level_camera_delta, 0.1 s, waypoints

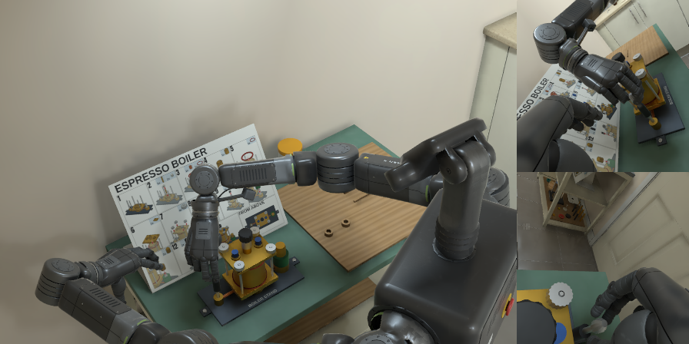R -171 1148 956, 0 100 0, -9 0 -100, 19, tips 15 30 124, 24 64 126, 7 63 125, -10 40 66, -22 39 59. L -319 1073 856, 19 96 22, -61 28 -74, 96, tips 15 12 123, 21 -106 124, 4 -106 125, -13 -107 122, -28 -104 102. Base. Camera 1281, -4 66 75, 100 6 0

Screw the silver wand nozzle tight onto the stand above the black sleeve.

R501500500500501500498t500503500i499498500m500498500r500500500l500500500 L500500500500499500500 B500500500
